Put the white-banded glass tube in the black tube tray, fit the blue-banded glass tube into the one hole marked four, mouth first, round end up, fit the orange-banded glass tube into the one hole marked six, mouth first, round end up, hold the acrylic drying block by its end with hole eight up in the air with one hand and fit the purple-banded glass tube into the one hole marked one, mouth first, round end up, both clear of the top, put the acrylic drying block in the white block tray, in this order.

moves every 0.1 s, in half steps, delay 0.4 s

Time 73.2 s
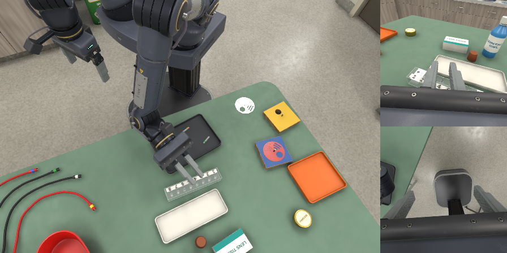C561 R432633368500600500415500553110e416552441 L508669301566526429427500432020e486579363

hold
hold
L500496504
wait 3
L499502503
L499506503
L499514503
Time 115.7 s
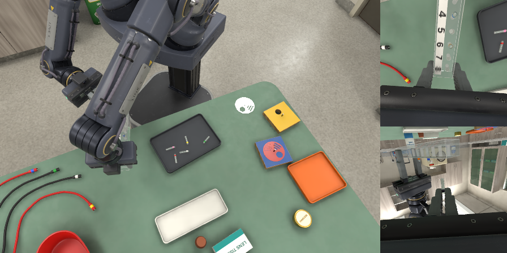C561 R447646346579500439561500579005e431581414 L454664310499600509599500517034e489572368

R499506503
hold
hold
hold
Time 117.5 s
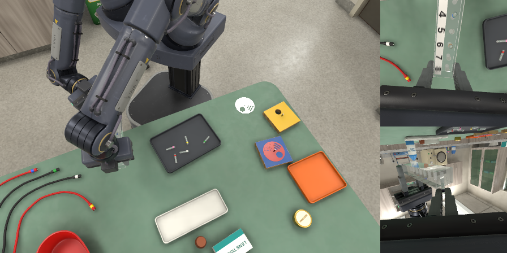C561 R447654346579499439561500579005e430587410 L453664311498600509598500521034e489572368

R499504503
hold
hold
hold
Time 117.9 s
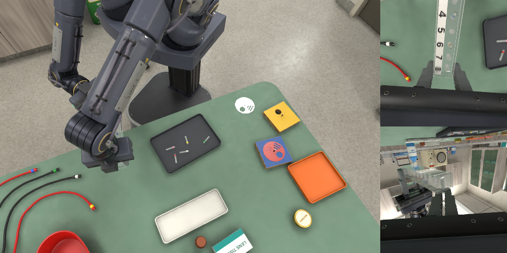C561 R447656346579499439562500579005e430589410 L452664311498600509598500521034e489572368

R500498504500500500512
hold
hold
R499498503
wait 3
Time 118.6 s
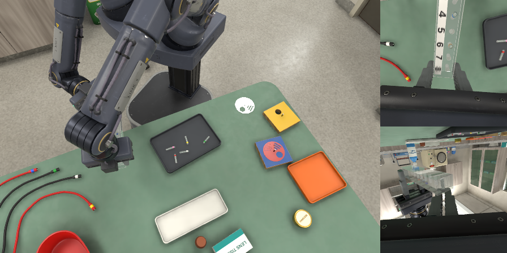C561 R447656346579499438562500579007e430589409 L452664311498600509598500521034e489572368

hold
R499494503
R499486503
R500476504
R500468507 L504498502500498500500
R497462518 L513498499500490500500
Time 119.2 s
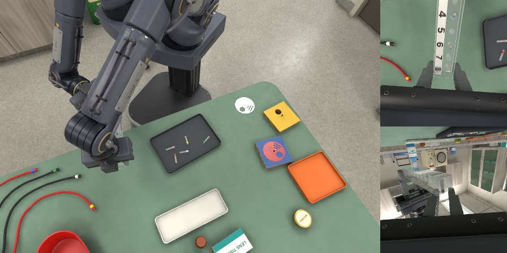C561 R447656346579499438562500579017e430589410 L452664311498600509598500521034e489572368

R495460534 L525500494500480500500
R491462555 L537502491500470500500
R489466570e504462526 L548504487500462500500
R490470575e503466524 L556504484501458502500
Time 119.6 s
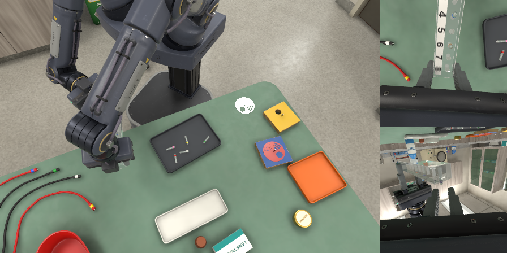C561 R447650347579499438562500579017e430583412 L454664310498600508597500525034e490572368

R491476569e498472520 L558504483501456502500
R492482552e497482514 L558504483500456500500
R496488531 L556504484500456500500
R498496515 L558504483502454499500
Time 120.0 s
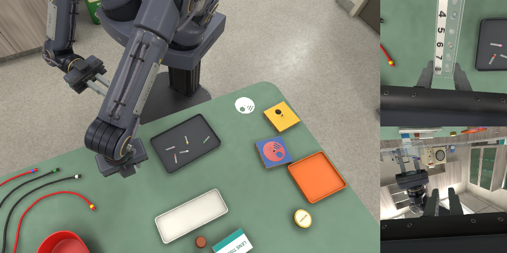C561 R445642361579500438562500579017e431574418 L464665307495600508587500550034e494571368

L558504483502454499500
L558506483500456500500
R499498503 L558504483498456501500
L559504482500454500500
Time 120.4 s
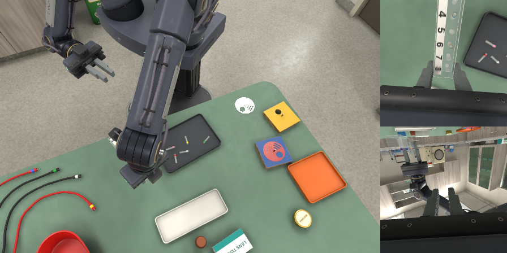C561 R444640368579499438562500579017e431571421 L477667303493600506564500577034e498572367

L558504483500454500500
L556504484500456500500
L559504485500456500500
L558504483500456500500
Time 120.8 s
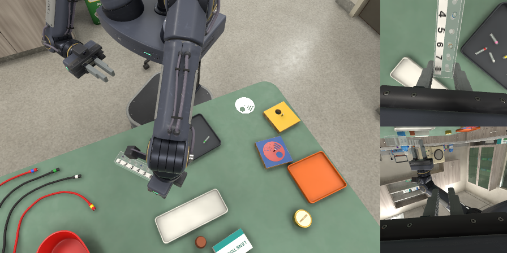C561 R444640368579499438562500579017e431571421 L490669298492600503534500594034e502573365

L559504482498456501500
L558504483498456501500
L558504483500454500500
L552506485500460500500
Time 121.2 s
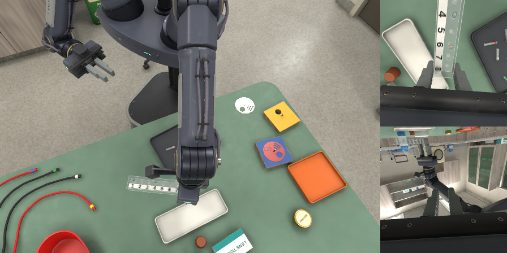C561 R444640368579499438562500579017e431571421 L503670294491600501500499600034e505575363

L544510487498466501500
L531516493498476501500
L520518497500486500500
L507520500500494500500
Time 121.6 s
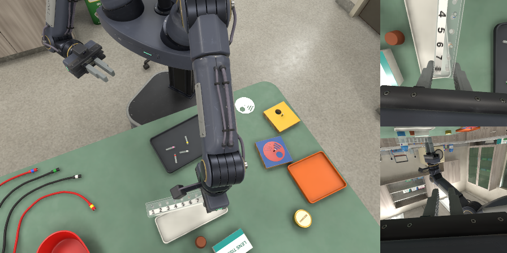C561 R444640368579499438562500579017e431571421 L515672289492600498467499594034e509579361

L501518502
L499512503
L499506503
hold
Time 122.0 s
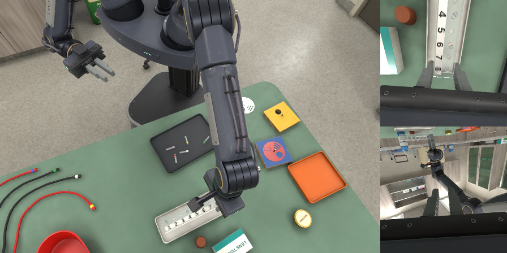C561 R444640368579499438562500579017e431571421 L520678288492600497455499590034e510583359

L499498503
hold
hold
hold
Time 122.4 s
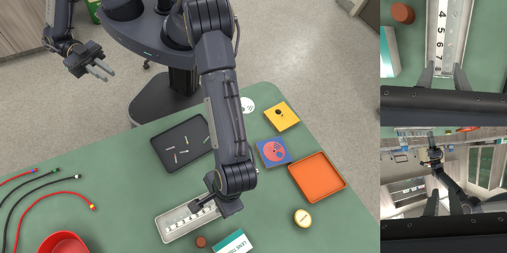C561 R444640368579499438562500579017e431571421 L520679288492600497456500590034e510584358

L499500503
L499502503
L499506503
L499506503
L498506504498500501500
L497506502
L498504501
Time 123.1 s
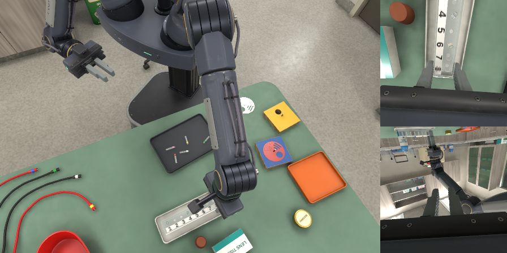C561 R444640368579499438562500579017e431571421 L520680288492600497456500590034e510584358

hold
hold
hold
L499498503500500500510
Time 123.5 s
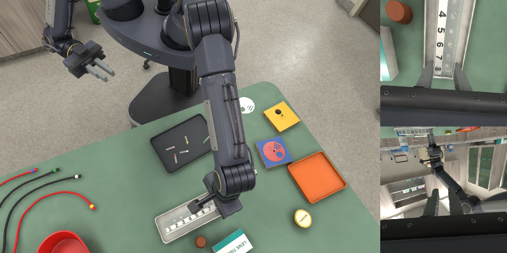C561 R444640368579499438562500579017e431571421 L520683288492600496456500590034e510585357

hold
hold
hold
hold
hold
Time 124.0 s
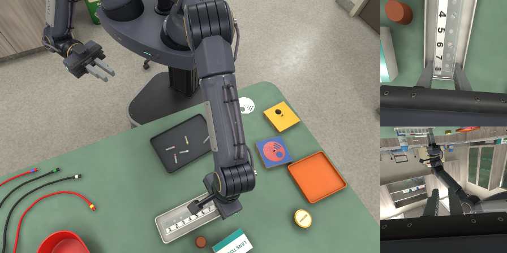C561 R444640368579499438562500579017e431571421 L520683288492600496456500590036e510585357

L499494503
L499490503
L500480504
L499470506
L498460513
L497454525
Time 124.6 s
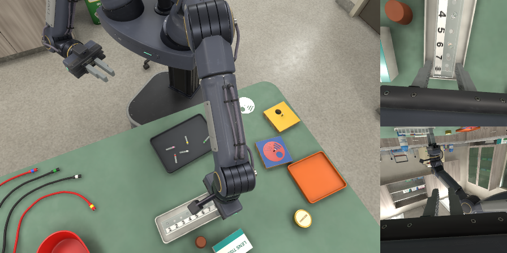C561 R444640368579499438562500579017e431571421 L520682288492600496456500590044e510585357

L495448538
L495446553
L493446558
L494452555
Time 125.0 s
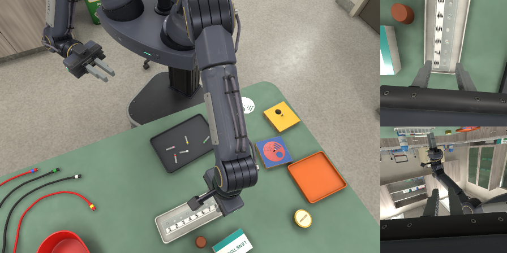C561 R444640368579499439561500579017e431571421 L520674290492600496456500590044e510579361

L494462544
L497474530
L499486517
hold
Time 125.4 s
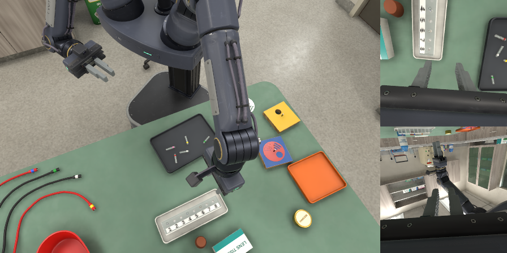C561 R444640368579499439561500579017e431571421 L518664302492600496456500590044e510566371

hold
hold
hold
hold
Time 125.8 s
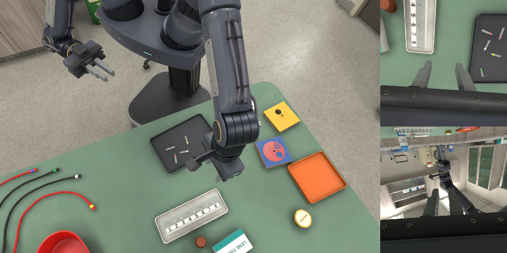C561 R444640368579499438562500579017e431571421 L518660305492600496456500590044e511562375

hold
hold
hold
hold
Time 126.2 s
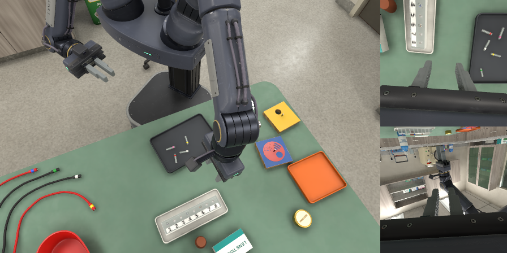C561 R444640368579499438562500579017e431571421 L518660305492600496456500590044e511562375

hold
hold
hold
hold
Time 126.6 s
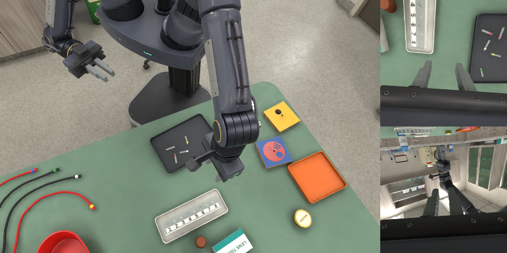C561 R444640368579499438562500579017e431571421 L518660305492600496456500590044e511562375

done
